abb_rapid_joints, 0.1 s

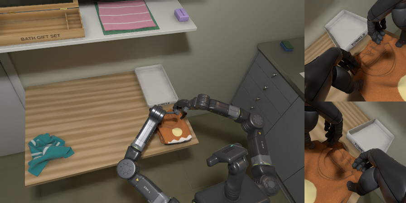R joints 122 24 -83 81 -100 73 -133, 660 -29 79, -7 12 -99, 96 27 -3, 38, tips 15 20 124, 21 73 125, 4 73 125, -13 74 121, -27 76 109. L joints 111 31 -66 84 74 -81 36, 662 94 78, -7 -12 -99, -95 31 3, 38, tips 15 -20 124, 21 -73 125, 4 -73 125, -12 -74 122, -27 -77 110. Torso joints 85. Base. Camera -48 537 1244, 56 -30 -77, -36 -93 9
T_ROB_R: MoveAbsJ [122.0,23.9,-83.4,81.3,-99.9,72.7,-133.2], vmax, fine, tool0;
T_ROB_R: g_MoveTo 38.3;
T_ROB_R: Set_thumb [15.0,20.0,124.0];
T_ROB_R: Set_index [21.1,73.4,125.4];
T_ROB_R: Set_middle [4.1,73.2,125.0];
T_ROB_R: Set_ring [-12.6,73.9,121.5];
T_ROB_R: Set_little [-27.3,75.7,109.5];
T_ROB_L: MoveAbsJ [110.7,30.5,-66.1,83.9,74.0,-80.9,35.8], vmax, fine, tool0;
T_ROB_L: g_MoveTo 37.7;
T_ROB_L: Set_thumb [14.8,-20.4,124.4];
T_ROB_L: Set_index [20.7,-73.0,125.5];
T_ROB_L: Set_middle [3.8,-73.1,125.4];
T_ROB_L: Set_ring [-12.5,-74.0,121.7];
T_ROB_L: Set_little [-27.5,-76.5,109.6];
Set_torso [85.1];
Set_base [0.0,0.0,0.0];

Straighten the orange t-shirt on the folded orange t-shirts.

T_ROB_R: MoveAbsJ [121.5,24.1,-83.6,81.8,-100.3,72.3,-132.9], vmax, fine, tool0;
T_ROB_R: g_MoveTo 38.6;
T_ROB_R: Set_thumb [15.1,19.9,124.0];
T_ROB_R: Set_index [21.2,73.6,125.4];
T_ROB_R: Set_middle [4.1,73.6,125.0];
T_ROB_R: Set_ring [-12.7,74.6,121.5];
T_ROB_R: Set_little [-27.3,75.5,109.5];
T_ROB_L: MoveAbsJ [110.3,30.4,-66.4,84.1,73.7,-81.1,36.4], vmax, fine, tool0;
T_ROB_L: g_MoveTo 37.8;
T_ROB_L: Set_thumb [14.6,-19.8,124.4];
T_ROB_L: Set_index [20.8,-73.8,125.5];
T_ROB_L: Set_ring [-12.6,-74.8,121.7];
T_ROB_L: Set_little [-27.4,-76.4,109.6];
Set_base [0.1,0.0,0.0];
